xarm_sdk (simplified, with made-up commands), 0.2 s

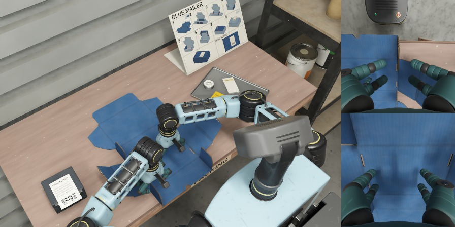R 466 -20 55, 0 -1 -100, -1 100 -1, 89, tips 19 -53 131, 19 53 131, -19 53 131, -19 -53 131. L 379 123 82, 0 0 -100, -1 100 0, 41, tips 19 29 113, 19 -28 113, -19 -28 113, -19 28 113. Base. Camera -116 428 1193, 50 -39 -78, -62 -79 0
right.set_servo_cartesian([466.0, -19.7, 54.6, -179.1, -0.2, -179.5])
right.set_gripper_position(680)
right.move_thumb(18.6, -52.8, 130.8)
right.move_index(18.6, 52.8, 131.2)
right.move_middle(-18.6, 52.8, 131.2)
right.move_ring(-18.6, -52.9, 131.4)
left.set_servo_cartesian([379.1, 122.7, 81.8, 179.9, 0.0, -179.2])
left.set_gripper_position(311)
left.move_thumb(18.6, 28.7, 113.0)
left.move_index(18.6, -28.4, 112.8)
left.move_middle(-18.6, -28.4, 112.8)
left.move_ring(-18.6, 28.3, 112.7)
base.move(0.0, 0.0, 0.0)

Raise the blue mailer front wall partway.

right.set_servo_cartesian([466.0, -16.7, 50.1, -179.6, 0.0, -179.5])
right.move_thumb(18.6, -53.6, 131.4)
right.move_index(18.6, 52.6, 131.7)
right.move_middle(-18.6, 52.6, 131.7)
right.move_ring(-18.6, -53.3, 131.3)
left.set_servo_cartesian([377.4, 121.4, 78.3, 180.0, 0.0, -179.3])
left.move_thumb(18.6, 28.6, 112.9)
left.move_index(18.6, -28.4, 112.9)
left.move_middle(-18.6, -28.4, 112.9)
left.move_ring(-18.6, 28.9, 113.3)
base.move(0.2, 0.0, 0.0)
